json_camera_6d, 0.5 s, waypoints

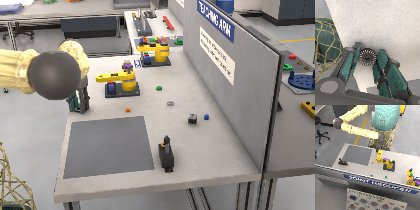R -309 6 1365, 3 88 46, 93 15 -34, 36. Base. Camera 652, -2 -88 -47
{"arm": {"position": [-0.309, 0.006, 1.365], "rotation": [0.369, -0.441, 0.818, 0.929, 0.151, -0.338], "gripper": 0.036}, "base": [0.000, 0.000, 0.000]}

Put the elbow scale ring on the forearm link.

{"arm": {"position": [-0.308, -0.033, 1.346], "rotation": [0.341, -0.445, 0.828, 0.940, 0.137, -0.314], "gripper": 0.028}, "base": [0.000, 0.000, 0.000]}
